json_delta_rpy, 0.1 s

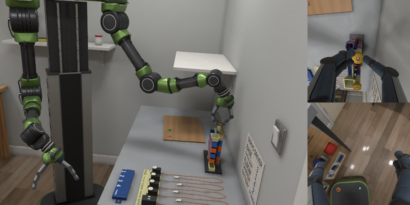R 488 -168 810, 50 0 -87, 0 -100 0, 126, tips 0 -88 137, 12 87 139, -12 87 139. L 533 647 1003, -4 -5 -100, 59 80 -6, 17, tips 0 18 144, 12 -16 146, -12 -17 146. Base. Camera 1577 -265 1556, -84 42 -33, 43 90 5

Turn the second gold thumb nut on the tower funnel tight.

{"left": {"rotation": {"roll": 0.0, "pitch": 0.0, "yaw": 1.4}, "grip": 0.15, "thumb": {"thumb_x": 0.0, "thumb_y": 2.7, "thumb_z": 0.6}, "index": {"index_x": 0.0, "index_y": -2.1, "index_z": 0.5}, "middle": {"middle_x": 0.0, "middle_y": -2.7, "middle_z": 0.6}}}
